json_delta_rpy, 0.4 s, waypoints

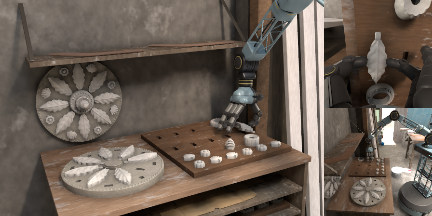R 663 -456 47, -5 14 -99, 43 90 10, 42, tips 0 -36 158, 30 106 171, 0 29 160, -30 106 171. Base. Camera 36 867 541, 61 -75 -27, -78 -62 -5

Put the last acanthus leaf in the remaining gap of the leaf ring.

{"arm": {"position": {"x": 0.4, "y": 3.0, "z": 4.4}, "rotation": {"roll": 0.1, "pitch": 0.0, "yaw": -1.0}, "grip": 0.18, "thumb": {"thumb_x": 0.0, "thumb_y": 9.6, "thumb_z": -4.0}, "index": {"index_x": 0.0, "index_y": -9.4, "index_z": 4.6}, "middle": {"middle_x": 0.0, "middle_y": -13.6, "middle_z": -6.0}, "ring": {"ring_x": 0.0, "ring_y": -8.0, "ring_z": 4.0}}, "base": {"forward": 0.1, "left": 0.0, "turn_left": 0.0}}
